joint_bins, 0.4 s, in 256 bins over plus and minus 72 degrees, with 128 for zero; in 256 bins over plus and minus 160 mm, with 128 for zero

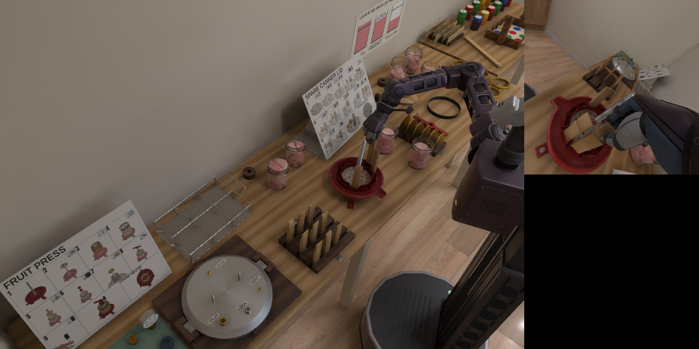R joints 113 75 -120 111 118 -52 -44, 425 -241 204, 0 0 -100, 38 92 0, 4, tips 13 30 105, 20 47 106, 5 46 106, -8 34 51, -18 33 47. Torso joints 641. Base. Camera 341 1029 1331, 26 -62 -74, -92 -39 0

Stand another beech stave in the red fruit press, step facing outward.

125 125 129 125 133 127 119 0 128 128 128 128 128 128 128 128 128 128 128 128 128 129 127 128 128 128 128
